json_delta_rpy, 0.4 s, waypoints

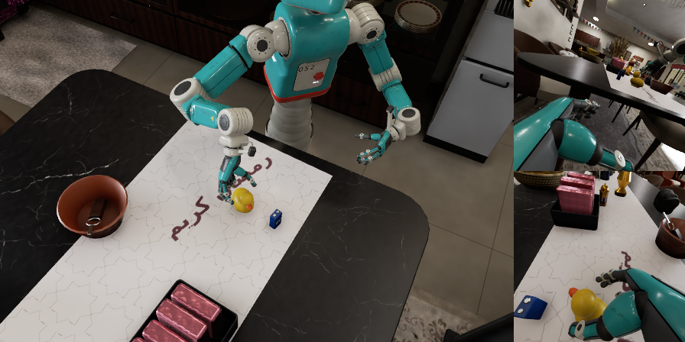R 392 -285 845, 50 40 -77, 24 -92 -32, 54, tips 10 -1 82, 15 62 83, 4 63 83, -7 27 43, -14 25 39. L 288 77 756, -34 -91 -25, -93 36 -3, 63, tips 10 8 81, 14 -69 82, 3 -70 83, -8 -70 80, -19 -69 68. Camera 976 -465 1758, -56 20 -81, 31 95 2

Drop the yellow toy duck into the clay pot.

{"right": {"position": {"x": 9.5, "y": 7.6, "z": -17.3}, "rotation": {"roll": -0.1, "pitch": 0.0, "yaw": 0.0}, "thumb": {"thumb_x": 0.2, "thumb_y": -0.2, "thumb_z": 0.3}, "index": {"index_x": 0.4, "index_y": 0.2, "index_z": -0.1}, "ring": {"ring_x": 0.0, "ring_y": 0.0, "ring_z": -0.5}, "little": {"little_x": -0.2, "little_y": 0.4, "little_z": -0.3}}, "left": {"position": {"x": -0.1, "y": -0.2, "z": 0.0}, "rotation": {"roll": 0.1, "pitch": 0.0, "yaw": 0.0}}}
